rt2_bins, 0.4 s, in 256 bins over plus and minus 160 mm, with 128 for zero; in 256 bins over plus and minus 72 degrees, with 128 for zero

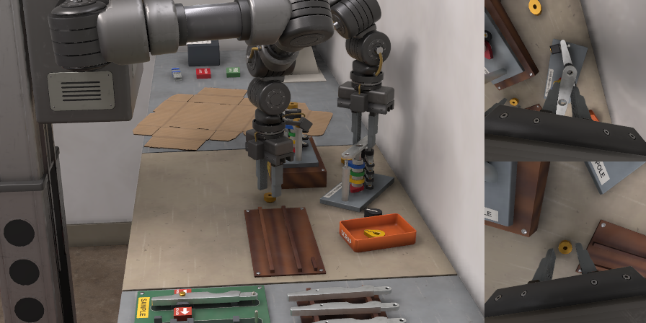R 401 -3 33, 0 0 -100, 53 -85 0, 40. L 610 30 122, 0 0 -100, 82 -57 0, 23. Base. Camera 269 -1597 730, 4 93 -37, 100 -5 -2

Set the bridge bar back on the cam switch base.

0 128 128 128 128 128 128 163 128 128 125 128 128 128 225 128 128 128
